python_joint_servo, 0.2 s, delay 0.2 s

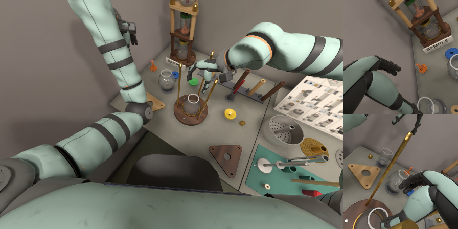R joints 83 66 -67 124 -118 61 -154, 437 -67 982, -15 17 -97, 73 68 0, 65, tips 13 1 105, 18 78 105, 3 78 105. L joints 64 -13 26 110 46 -161 53, 546 186 1032, -2 1 -100, -100 1 2, 81, tips 13 10 103, 18 -89 104, 3 -90 105. Torso joints 219. Base. Head 4 55. Camera 141 2 1321, 43 4 -90, 7 -100 -1
right.servo_j([1.445, 1.152, -1.161, 2.170, -2.059, 1.057, -2.681])
right.gripper.move(0.065)
right.move_thumb(0.013, 0.001, 0.105)
right.move_index(0.018, 0.078, 0.105)
right.move_middle(0.003, 0.078, 0.105)
left.servo_j([1.125, -0.223, 0.459, 1.922, 0.794, -2.809, 0.925])
left.gripper.move(0.081)
left.move_thumb(0.013, 0.010, 0.103)
left.move_index(0.018, -0.089, 0.104)
left.move_middle(0.003, -0.090, 0.105)
torso.move(0.219)
base.move(0.000, 0.000, 0.000)
head.move(0.066, 0.966)

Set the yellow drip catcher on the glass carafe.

right.servo_j([1.623, 1.097, -1.174, 2.151, -2.215, 1.302, -2.411])
right.gripper.move(0.068)
right.move_thumb(0.013, -0.001, 0.105)
right.move_index(0.018, 0.080, 0.105)
right.move_middle(0.003, 0.079, 0.105)
left.servo_j([0.881, 0.042, 0.167, 1.928, 1.038, -2.581, 1.031])
